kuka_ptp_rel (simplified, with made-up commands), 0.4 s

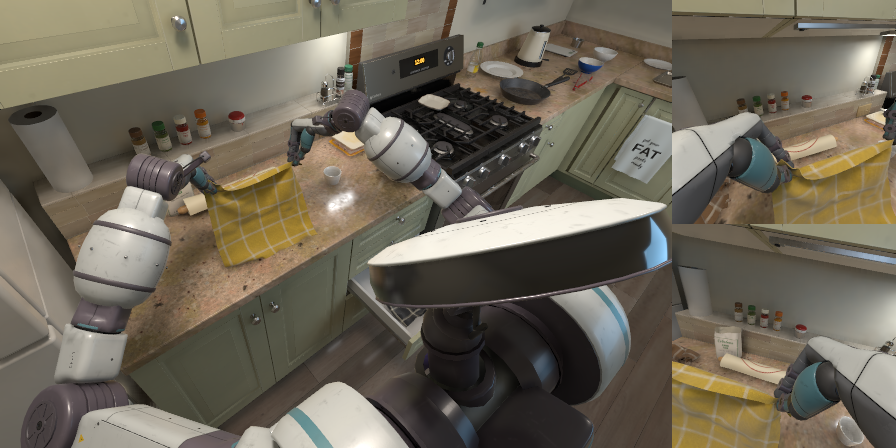R joints 78 42 -33 102 55 -80 46, 817 -210 1169, 9 37 -93, 100 -4 8, 0, tips 19 49 154, 30 62 155, 6 62 155. L joints 85 36 -44 101 56 -73 55, 819 60 1171, 5 -48 -88, -99 5 -9, 0, tips 23 -55 152, 32 -68 156, 6 -58 154. Torso joints 487. Base. Camera 34 264 1796, 54 -45 -71, -61 -79 4

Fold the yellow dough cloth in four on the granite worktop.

R: PTP_REL {A1 1.70, A2 1.24, A3 1.40, A4 3.83, A5 2.03, A6 -4.13, A7 2.43}
R: GRIP(0.4)
L: PTP_REL {A1 2.10, A2 1.33, A3 0.74, A4 4.07, A5 1.84, A6 -3.61, A7 3.04}
